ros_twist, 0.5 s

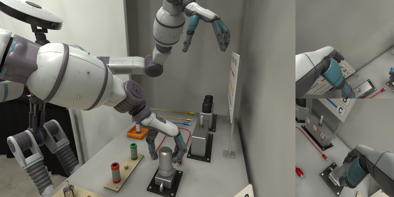R 746 -25 972, 0 -2 -100, 92 39 -1, 47, tips 21 24 153, 30 92 154, 6 91 154. L 819 203 1334, 0 0 -100, -100 0 0, 119, tips 22 14 152, 30 -130 154, 6 -130 154. Base. Camera 940 -489 1334, -46 84 -29, 88 47 -4

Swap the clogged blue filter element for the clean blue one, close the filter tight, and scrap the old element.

right_twist: {linear: {x: -0.002, y: 0.000, z: 0.002}, angular: {x: 0.00, y: 0.00, z: 0.57}}
right_gripper: {position: 0.047}
right_thumb: {thumb_x: 0.000, thumb_y: 0.000, thumb_z: 0.000}
right_index: {index_x: 0.000, index_y: 0.000, index_z: 0.000}
right_middle: {middle_x: 0.000, middle_y: 0.000, middle_z: 0.000}
left_twist: {linear: {x: 0.000, y: 0.000, z: 0.000}, angular: {x: 0.00, y: 0.00, z: 0.00}}
left_gripper: {position: 0.119}
left_thumb: {thumb_x: 0.000, thumb_y: 0.000, thumb_z: 0.000}
left_index: {index_x: 0.000, index_y: 0.000, index_z: 0.000}
left_middle: {middle_x: 0.000, middle_y: 0.000, middle_z: 0.000}
cmd_vel: {linear: {x: 0.000, y: 0.000}, angular: {z: 0.000}}
